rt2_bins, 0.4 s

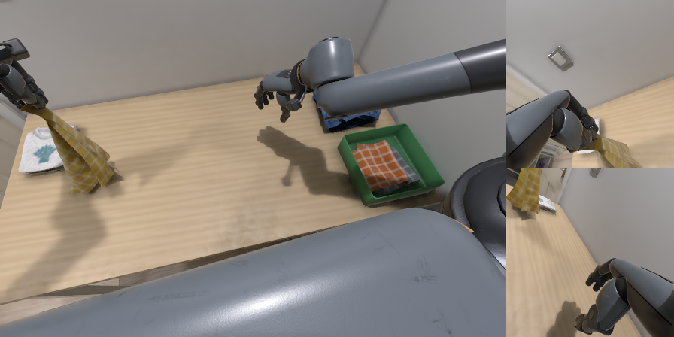R 501 -179 194, 1 -1 -100, 87 50 1, 55, tips 17 11 123, 27 82 125, 6 82 125, -16 83 121. L 542 307 323, 5 1 -100, -95 -30 -6, 0, tips 16 -40 123, 24 -48 124, 6 -52 125, -13 -48 121. Base. Camera 111 -17 667, 44 -12 -89, -26 -96 0

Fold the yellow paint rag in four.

0 128 128 128 128 128 128 108 128 128 128 128 128 128 128 128 128 128 128 128 146 90 155 129 122 96 255 128 127 127 128 129 127 128 129 128 128 128 128 128 128 128
